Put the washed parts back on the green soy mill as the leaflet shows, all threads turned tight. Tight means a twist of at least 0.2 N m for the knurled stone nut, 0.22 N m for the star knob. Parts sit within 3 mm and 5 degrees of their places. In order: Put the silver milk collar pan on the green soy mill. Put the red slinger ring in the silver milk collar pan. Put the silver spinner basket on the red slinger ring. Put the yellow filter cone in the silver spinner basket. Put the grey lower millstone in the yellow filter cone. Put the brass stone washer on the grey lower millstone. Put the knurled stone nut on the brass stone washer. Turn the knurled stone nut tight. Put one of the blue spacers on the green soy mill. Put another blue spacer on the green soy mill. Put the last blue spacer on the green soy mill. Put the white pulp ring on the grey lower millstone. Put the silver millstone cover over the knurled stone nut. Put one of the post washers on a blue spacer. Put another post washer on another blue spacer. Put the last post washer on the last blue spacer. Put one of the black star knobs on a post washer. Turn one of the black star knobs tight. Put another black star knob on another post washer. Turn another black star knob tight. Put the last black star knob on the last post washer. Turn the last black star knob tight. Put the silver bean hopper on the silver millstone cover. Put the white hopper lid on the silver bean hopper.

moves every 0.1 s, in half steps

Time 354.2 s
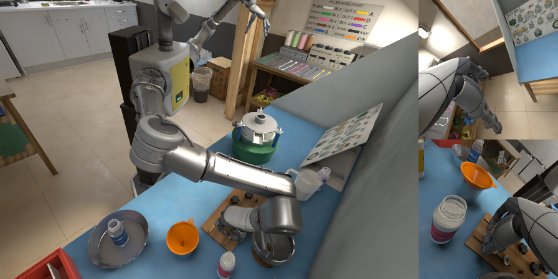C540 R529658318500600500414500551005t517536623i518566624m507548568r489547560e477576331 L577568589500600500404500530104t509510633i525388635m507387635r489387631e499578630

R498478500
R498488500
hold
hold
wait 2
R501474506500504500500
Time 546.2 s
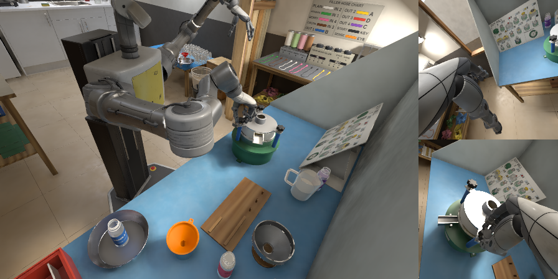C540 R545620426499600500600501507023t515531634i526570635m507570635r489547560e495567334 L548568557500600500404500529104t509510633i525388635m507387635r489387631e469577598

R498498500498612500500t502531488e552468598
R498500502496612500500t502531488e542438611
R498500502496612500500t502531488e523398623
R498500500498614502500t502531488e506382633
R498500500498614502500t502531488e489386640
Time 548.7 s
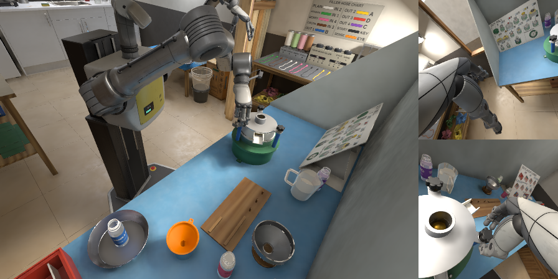C540 R545620426500600500506500400042t514522634i526580635m507580635r489544570e499532385 L548568557500600500404500529104t509510633i525388635m507387635r489387631e469577598

R498498498500466500500
R498498498500440500500
R498498498500414500500e488490444
R498500498500396500500
R496500500502390500500
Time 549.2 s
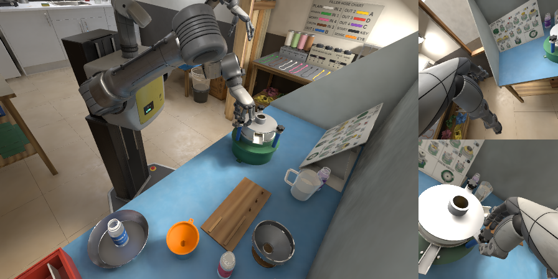C540 R545620426499600499571500430041t514522634i526579635m507579635r489544571e496530373 L548568557500600500404500529104t509510633i525388635m507387635r489387631e469577598

R496500500502390500500e478520391
R498498500502388498500
R498498500502388500500e468536388
R496498498502388500500
R496498498504392500500e467530418
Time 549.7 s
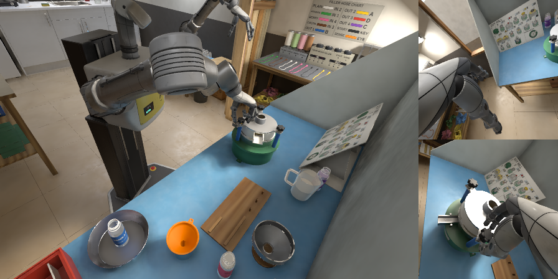C540 R545621426499600498596501527041t514522634i526579635m507579635r489544571e488537345 L548568557500600500404500529104t509510633i525388635m507387635r489387631e469578598

R498498498504402500500
R498498498504410500500e475476489
R498500498502422500500
R502494498502434498500e499492508
R502496500502438500500e521558474
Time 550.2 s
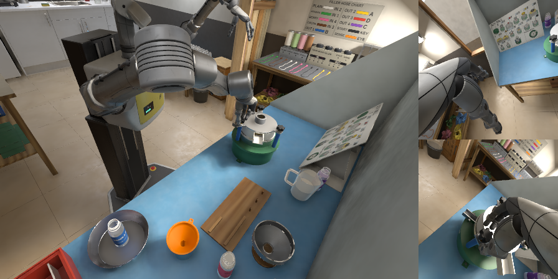C540 R545620426501600499552501585041t514522634i526579635m507579635r489544571e483534340 L548568558500600500404500529104t509510633i525388635m507387635r489387631e469578598

R498500498502432500500e541624452
R496500496500416502500e554654464
R496498496500402502500
R496498500500394502500
R496498502500390500500
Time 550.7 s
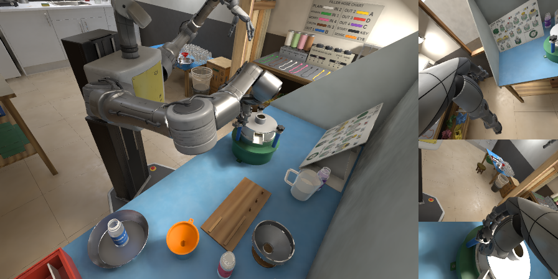C540 R545620426501600500469500595041t514522634i526579635m507579635r489544571e496566336 L548568557500600500404500529104t509510633i525388635m507387635r489387631e469578598

R496498502500388500500e563544589
R496500500498392502500
R498498498496414502500e541506587
R498500498496440502500t500501500i500498500m500499500e525492565
R496498498496468500500t501504500i500495500m500496500
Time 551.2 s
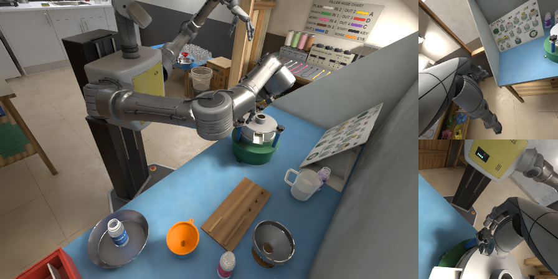C540 R544620426500600501411499546039t514523634i526578635m507579635r489544571e508571355 L548568557500600500404500529104t509510633i525388635m507387635r489387631e469577598

Rm500496500
Rt501504500i500495500m500496500
Rt500503500i500495500m500496500
R498500498500500500500t500503500i500495500m500496500
Rt500503500i500495500m500496500
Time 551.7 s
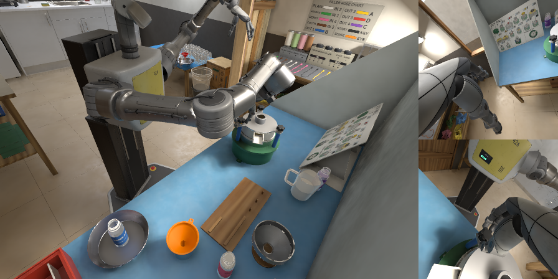C540 R544620426500600500410500544027t515528634i526571636m507572635r489544571e508571357 L548568557500600500404500529104t509510633i525388635m507387635r489387631e469577598

Rt500500501i499500500m500496500
Rt500499500i500501500m500495500
Rt501508499i499495499m500497499
Rt502520494i499488497m500493496r500500497
Rt503529490i498484495m499487494
R498498498500506500500t502521493i498488496m500490496r500500497
R498498498500526500500t501520494r500500497
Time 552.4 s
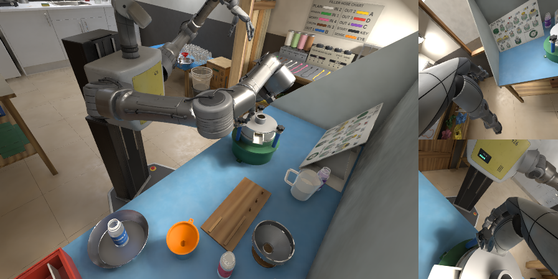C540 R544620426500600500412500548023t515530634i526570636m507570635r489544568e508571357 L548568558500600500404500529104t509510633i525388635m507387635r489387631e469577598

R498498498500550498500t501520494i498487496r500500497
R498498498500580498500t502523492i498486495m499489495r500501497e467482434
R498498498500602500500t502526491i498485495m499487495r500501497
R498498498500612500500t503529489i497483494m499486494r500501497e444458420
R498498498502610498500t502529489r500501497
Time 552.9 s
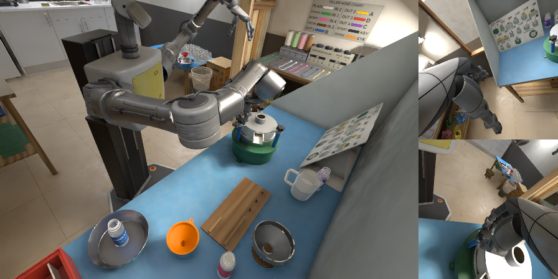C540 R545621426500600498478502597023t515531634i525570635m507569634r489545563e498565340 L548568557500600500404500529104t509510633i525388635m507387635r489387631e469577598

R498498498502602498500t502529489e441424453
R498498498502598498500t502529489r500501498
R498498498500588498500t502529489e453392509
R498498498500574498500t502529489e463396530
R498498498502568498500t502529489m500487495
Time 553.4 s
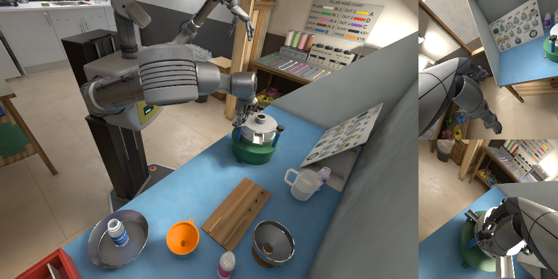C540 R545621426499600499556502583023t515530634i525569635m506569634r489546560e485540337 L548568558500600500404500529104t509510633i525388635m507387635r489387631e469577598

R496498498500572498500t502529489e488466517
R496498498500580498500t502529489
R496498500500588498500t502529489
R496498500500598498500t502529489e532498544
R496498500500606498500t502529489
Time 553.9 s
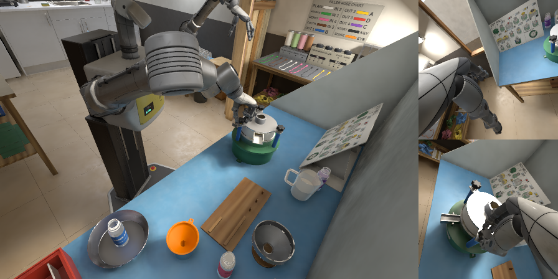C540 R545621426500600500599501516023t515531634i525569635m507569635r489546560e487536343 L548568557500600500404500529104t509510633i525388635m507387635r489387631e469577598

R498498500500612500500t502529489e535466600
R498498500500612500500t502529489
R498498500498612500500t502529489e531470622
R498498500498612502500t502530489
R498498500498612502500t502530489i498484495m499488495
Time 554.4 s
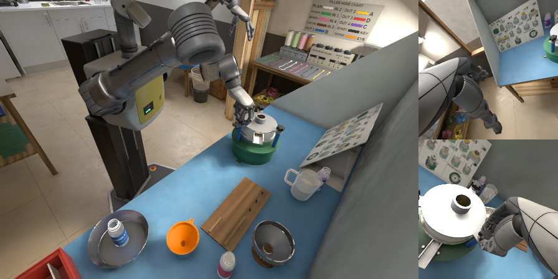C540 R545621425500600501563501422023t515530634i525568635m507569634r489546560e495529370 L548568558500600500404500529104t509510633i525388635m507387635r489387631e469577598

R498498500498610502500t502530489e521504601
R498498502498592502500t502531489
R498498502498566502500t502531489
R498498502498536502500t501530488
R498498500500514500500t501530489
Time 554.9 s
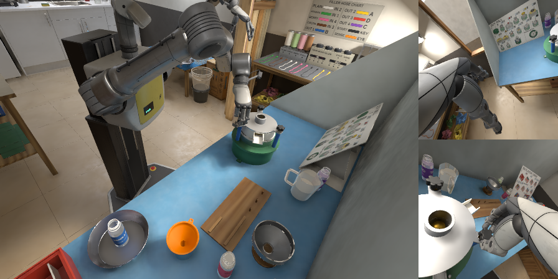C540 R545621425500600500506500400023t515530634i525569635m506569635r489546560e499530386 L548568557500600500404500529104t509510633i525388635m507387635r489387631e469577598

Rt501530489
Rt501530489
R500498502500500502500t501524492i498487496m500491496
Rt500510498i499495499m500496499
Rt500499500i500500499m500499500
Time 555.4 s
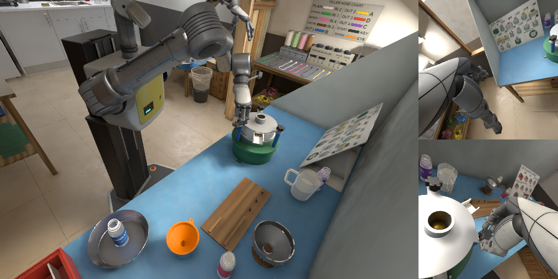C540 R545621425500600500505500400024t515529634i525569636m506570635r489546560e499530386 L548568557500600500404500529104t509510633i525388635m507387635r489387631e469577598

Ri500501500m500500499
Rm500500499
Rt500500499i500501500m500501500
R496498500t500498500i500502500m500502500
Rt499495500i500507500m500506500r500499503
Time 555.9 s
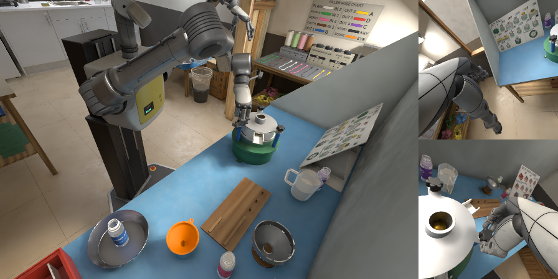C540 R545621426500600500505500400030t515526634i525572636m506573635r489546560e499530386 L548568557500600500404500529104t509510633i525388635m507387635r489387631e469577598

Rt499493500i500508500m500509500r500499506
Rt499496500m500506500r500499506
Rt500499500r500499506
Rr500499505
R498498500500498500500r500499504
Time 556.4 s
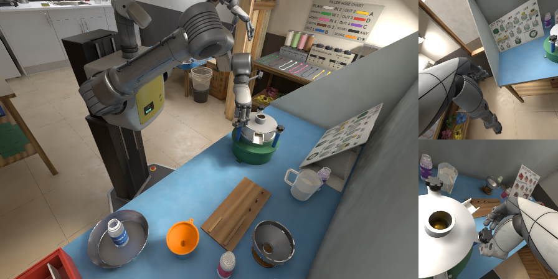C540 R545620426500600500505500400042t514522634i526580636m506580635r489544570e499530386 L548568557500600500404500529104t509510633i525388635m507387635r489387631e469577598

R498498500500478500500
R496498498500454500500
R496498498502426500500
R498498498502404500500
R498500498500392500500e481500413
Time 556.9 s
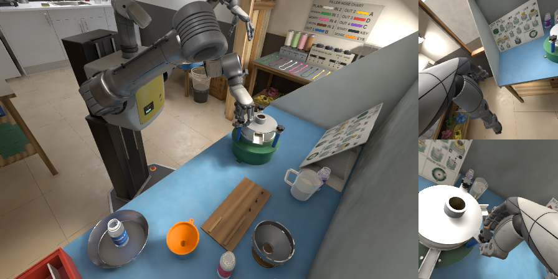C540 R545620426499600500563500422042t514522634i526580636m506580635r489544571e496529376 L548568557500600500404500529104t509510633i525388635m507387635r489387631e469577598

R498500500500388498500
R498498500502388500500
R496498500504388500500e474534385
R496500498504390500500
R496500498502390500500e468536408
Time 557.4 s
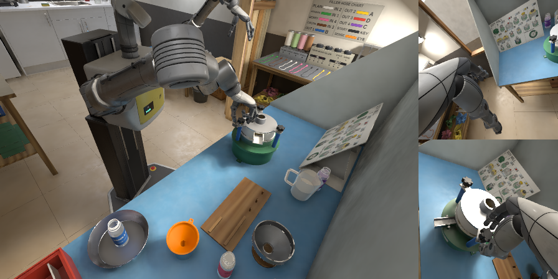C540 R545621426499600498599501516042t514522634i526580636m506580635r489544571e489535347 L548568557500600500404500529104t509510633i525388635m507387635r489387631e469577598

R498498498502396500500
R498498500504402500500e471488473
R498498500504414500500
R500496498502430498500
R502496498502440498500e511522493
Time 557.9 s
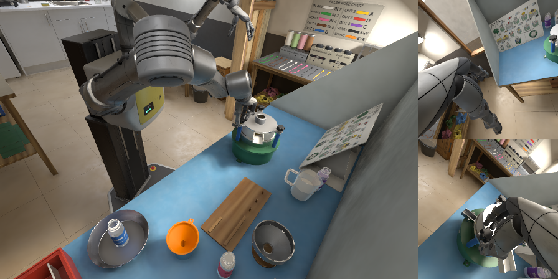C540 R545621426501600498557501582042t514522634i526580636m506580635r489544571e482531342 L548568558500600500404500529104t509510633i525388635m507387635r489387631e469578598

R500496500502442500500e531586459
R498500498500428502500e548640449
R496500496500412502500e557652472
R496498498500398502500
R496496502500392500500
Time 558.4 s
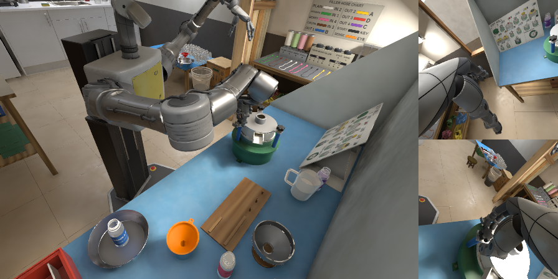C540 R545620426501600500482501598042t514522634i526580636m506580635r489544571e494562335 L548568557500600500404500529104t509510633i525388635m507387635r489387631e469577598

R496498502500388502500e562560575
R496500500500388502500
R496498498498400502500e550524592
R498500498498422500500e536502578
R498498498496452500500t500503501i500496500m500498501
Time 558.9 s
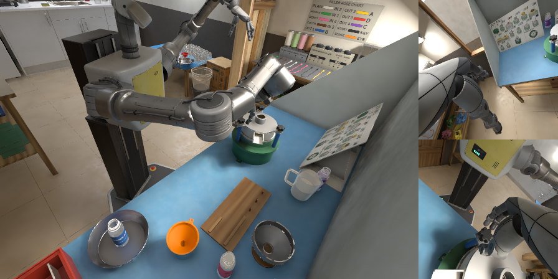C540 R545620426500600502413499549042t514522634i526580636m506580635r489544571e507571354 L548568557500600500404500529104t509510633i525388635m507387635r489387631e469577598

R496498498496480500500t501504501i500494500m500496501
Rt501504500m500496500
R498500496t501506500i500494500m500494500
R498500498498500500500t501505500i500494500m500494500
Rt501504500i500494500
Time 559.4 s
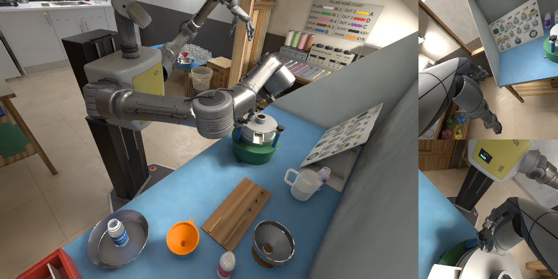C540 R544621426500600500411500545027t515528635i526571636m506572636r489544571e508571357 L548568557500600500404500529104t509510633i525388635m507387635r489387631e469577598

Rt500500499i500499500m500494500
R498498498t501506499i499496499m500497499
Rt502519495i499490497m500492497r500500498
Rt503530490i498484495m500488494r500500497
R498498498500512500500t502524493i498487496m500489495r500500497
R496498498500534500500t502523493i498486496m500489495r500500497e489492475
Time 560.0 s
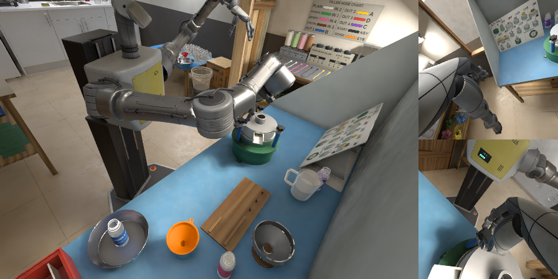C540 R545621426500600500412500548023t515531634i526570636m507570635r489544568e508571356 L548568558500600500404500529104t509510633i525388635m507387635r489387631e469577598

R496498498500562498500t502524492i498485495m499488495r500500497
R498498498500590498500t503528490i497484494m499487494r500500497e462478427
R498498498502608500500t503531488i497483494m499485494r500501497
R498498498502612500500t503532488i497482494r500501497e440450423
R498498498502608498500t503532488i497482494r500501497
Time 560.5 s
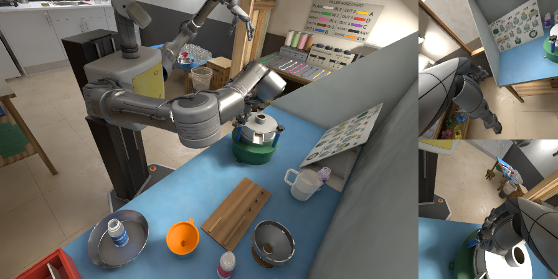C540 R545621426500600499476501597022t515531634i527569636m506569635r489545563e497562338 L548568557500600500404500529104t509510633i525388635m507387635r489387631e469577598

R498498498500600498500t503532488r500501497e443412468
R496498498502592498500t503532488
R496498500502578498500t503532488r500501499e455388525
R496498500502566498500t503532488
R496498500500562498500t503532488e475422542
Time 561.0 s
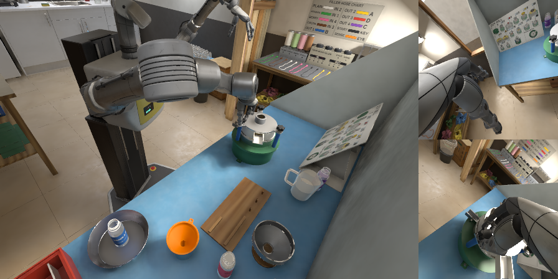C540 R545621426500600499553501585022t515531634i527569636m506568635r489546560e484536339 L548568557500600500404500529104t509510633i525388635m507387635r489387631e469578598

R494498499500564500500t503532488m500487494
R494500499500576500500t503532488
R496498500500588498500t503532488e521518510
R496498502500598496500t503532488
R496498502500606498500t503532487e534480574
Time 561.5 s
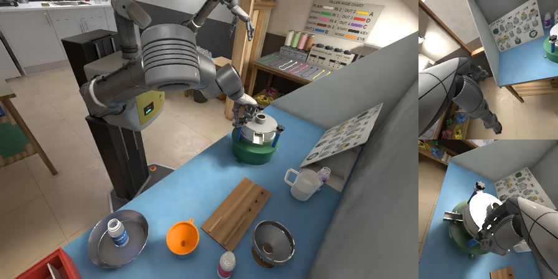C540 R545621426499600500597501525022t515531634i527569636m506568635r489546560e486534344 L548568557500600500404500529104t509510633i525388635m507387635r489387631e469578598

R498498502500610500500t503532487
R498498502498610500500t503532487e532464618
R498498502496612500500t503532488
R498498502496612500500t503532488
R500498500498612500500t503532488e522496613
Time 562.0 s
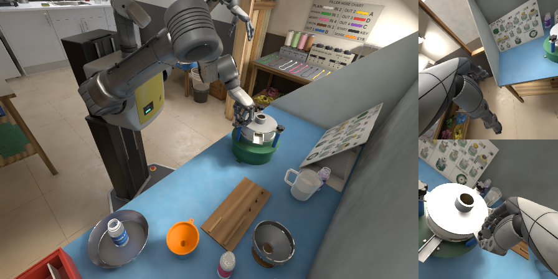C540 R545621425499600501570501429022t515531634i526569636m506568635r489546560e494527372 L548568558500600500404500529104t509510633i525388635m507387635r489387631e469577598

R500498500498608500500t503532488
R498498502498590500500t503533488
R500498502498568500500t503533488
R500498500498538502500t503532488
Rt503532488
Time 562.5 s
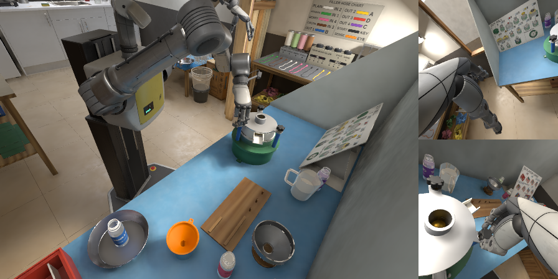C540 R544621426499600500506500400022t515531634i526569636m506568635r489546560e498529388 L548568557500600500404500529104t509510633i525388635m507387635r489387631e469577598

R500498500500502500500t503532488
Rt503532488
Rt502526491i497485495m500490496
Rt501510498i499494499m500496499
Rt500499500i500501500m500501500
hold
Ri500501500
Rt500500499m500500499
Rt500498500i500502500m500502500
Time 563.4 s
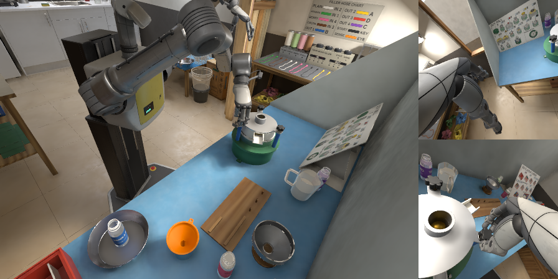C540 R545621426500600500505500400027t515528634i527571636m506571635r489546560e498529388 L548568557500600500404500529104t509510633i525388635m507387635r489387631e469577598

Rt499495500i500507500m500506500r500499503
Rt499492500i499509499m501510500r500499506
Rt499495500i499506500r500499506
Rt500498500i499502500m500503500r500499506
Rt500501500r500499505
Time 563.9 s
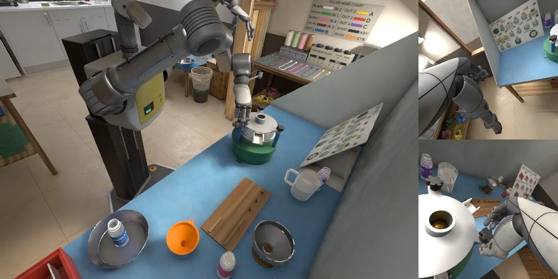C540 R545621426499600500505500400043t514521634i526580636m507581635r489545567e498529388 L548568557500600500404500529104t509510633i525388635m507387635r489387631e469577598

R498498498500498500500
R498498498500478500500m500499500r500499502
R498498498500454500500
R498498498500426500500
R498498498500402500500e483488432
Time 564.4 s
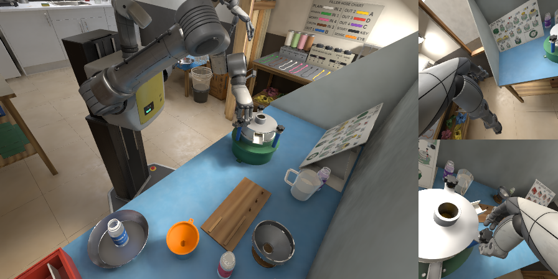C540 R545621426499600499537500407041t514522634i525579636m506579635r489543571e496527382 L548568558500600500404500529104t509510633i525388635m507387635r489387631e469577598

R496498500502390500500
R496498500502386500500
R498500500502388498500e478522385
R498500500504388500500
R496500500502388500500e470538388
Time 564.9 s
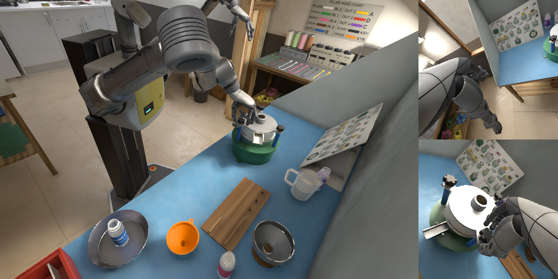C540 R545621426499600499599501486041t514522634i525579636m506579635r489543571e490530355 L548568557500600500404500529104t509510633i525388635m507387635r489387631e469577598

R496498498502388500500
R496498498504396500500e471520435
R498498498504406500500e475488475
R498498500502418500500e480456522
R502494500502434500500
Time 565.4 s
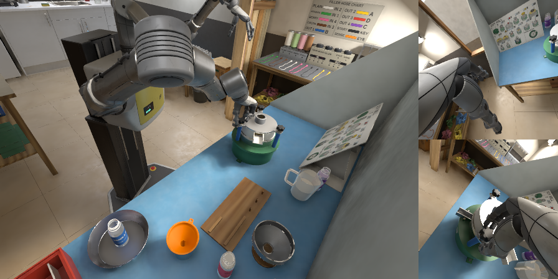C540 R544621426499600498570502571041t514522634i525579636m506579635r489543571e482530344 L548568557500600500404500529104t509510633i525388635m507387635r489387631e469578598

R504494500502448498500e508510499
R500496500502450498500e528578449
R497500494502446500500
R497500494500430502500
R496500500498412502500
